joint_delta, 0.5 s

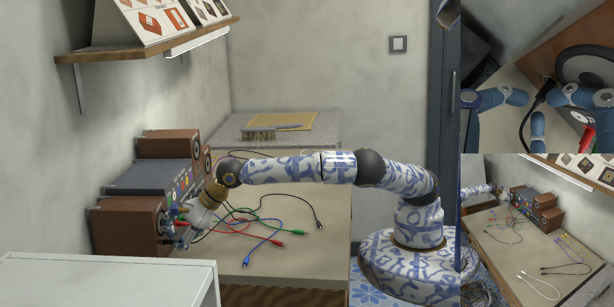R joints -73 61 -73 65 54 47 75, 654 406 55, 65 11 -75, 40 -89 22, 23, tips 0 -20 133, 17 10 132, -17 10 133. Torso joints 382. Base. Camera 37 1524 687, 35 -89 -30, -94 -34 -8

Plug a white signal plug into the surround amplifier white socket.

R469481491537491495495501t500500500i500500500m500501500 B500500500
